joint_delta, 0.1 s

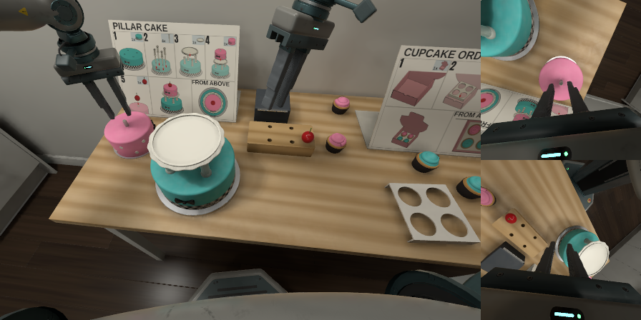R joints 132 33 -125 110 -40 64 19, 499 -112 240, -19 28 -94, -53 78 34, 30. L joints 118 44 -125 98 -72 73 60, 626 306 129, 0 0 -100, -26 97 0, 34. Torso joints 585. Camera 128 -6 540, 58 -5 -81, -8 -100 0

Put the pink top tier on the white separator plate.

L479501495505483479507500
